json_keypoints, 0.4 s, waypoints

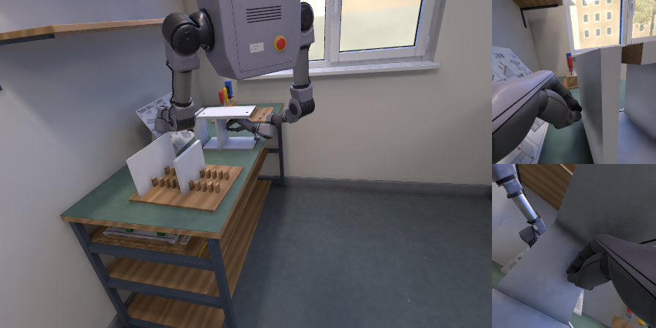R 454 -64 896, 64 68 -35, 24 25 94, 0, tips 14 42 124, 21 52 126, 5 51 126, -11 51 122, -29 53 110. L 570 84 898, -2 -66 -75, -76 50 -42, 0, tips 14 -38 124, 20 -48 125, 5 -50 124, -11 -51 122, -37 -88 109. Base. Camera -861 505 1417, 79 -39 -47, -49 -86 -11
{"right": {"points": [377.4, -146.3, 937.2, 452.0, -66.6, 886.4, 456.8, -61.6, 905.1], "thumb": [14.3, 42.0, 123.7], "index": [20.8, 51.9, 125.5], "middle": [5.0, 50.5, 125.5], "ring": [-11.1, 50.9, 121.6], "little": [-29.2, 52.5, 109.6]}, "left": {"points": [572.9, 163.0, 987.6, 562.3, 88.8, 893.4, 577.5, 78.7, 901.7], "thumb": [13.7, -38.2, 123.8], "index": [20.5, -48.1, 124.8], "middle": [5.0, -49.7, 124.5], "ring": [-11.1, -50.6, 121.6], "little": [-36.7, -88.0, 109.4]}, "base": [0.0, 0.0, 0.000]}

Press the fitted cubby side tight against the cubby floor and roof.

{"right": {"points": [385.6, -137.9, 937.5, 460.2, -58.3, 886.5, 465.0, -53.2, 905.3], "thumb": [15.6, 45.4, 123.2], "index": [20.8, 48.5, 124.3], "middle": [5.0, 49.4, 124.6], "ring": [-11.6, 51.3, 121.6], "little": [-29.4, 52.4, 109.6]}, "left": {"points": [565.2, 154.6, 988.1, 554.6, 80.3, 893.9, 569.7, 70.3, 902.2], "thumb": [14.0, -41.4, 122.8], "index": [20.5, -50.0, 124.7], "middle": [5.0, -48.7, 124.6], "ring": [-11.5, -50.5, 121.6], "little": [-37.0, -88.3, 109.3]}}
